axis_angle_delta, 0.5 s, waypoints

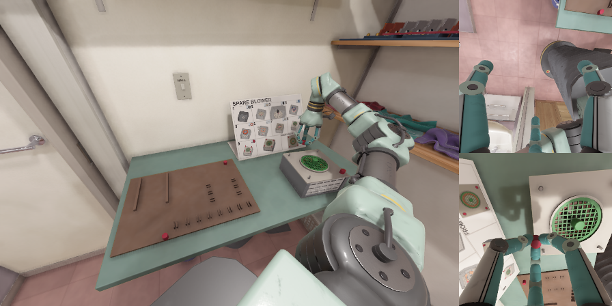R 308 -718 157, 0 0 -100, -43 90 0, 11, tips 0 -13 146, 12 8 146, -12 7 146. L 319 265 347, 0 0 -100, 22 -98 0, 142, tips 0 82 147, 71 -41 147, -71 -41 147. Base. Head -42 36. Camera 89 -60 527, 60 -54 -59, -67 -74 0

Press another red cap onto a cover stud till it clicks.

right position: -5.3 -6.2 -1.7; rotation: -0.69 0.68 0.26 0.4; gripper: 1.0; thumb: 0.0 2.1 -1.3; index: -2.5 -1.7 -1.9; middle: 2.4 -1.6 -1.8
base: 0.0 0.0 0.0
